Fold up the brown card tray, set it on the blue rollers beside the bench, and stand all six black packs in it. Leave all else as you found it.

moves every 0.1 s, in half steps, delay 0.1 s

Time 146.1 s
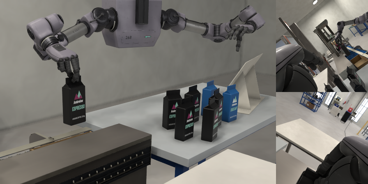C514 R442566577525597499575480437000t514540624i521552626m505552624r488543556l472540551e398551668 L621546718462582458556557560096t515512623i526394624m505394625r484394622l460398603e622542820

R443496463
R482498486500502502500
hold
hold
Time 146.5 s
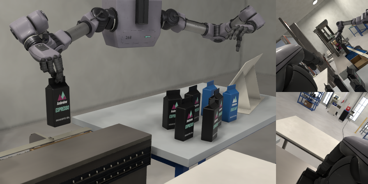C514 R432566571525597499574480436000t514540624i521552626m505552624r488543556l472540551e404548662 L621546718462582458556557560096t515512623i526394624m505394625r484394622l460398603e622542820

R500530498502500502500
R500564496
R502592500
R500602500
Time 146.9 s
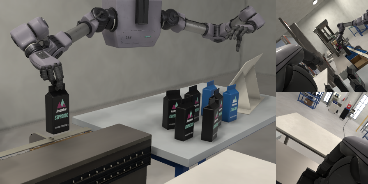C514 R432575571524597500574481436000t514540624i521552626m505552624r488543556l472540551e405551663 L621546718462582458556557560096t515512623i526394624m505394625r484394622l460398603e622543820

R498606500500502500500
R500608498
R500606500
R500598500
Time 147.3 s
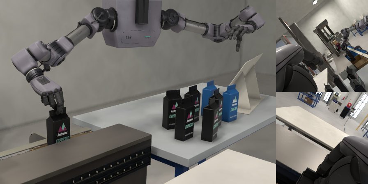C514 R432597571525597500574481435000t514540624i521552626m505552624r488543556l472540551e407558665 L621546718462582458556557560096t515512623i526394624m505394625r484394622l460398603e622543820

R500572500
R500538498
R500518498
R498510498t507535481i498477489m500486492
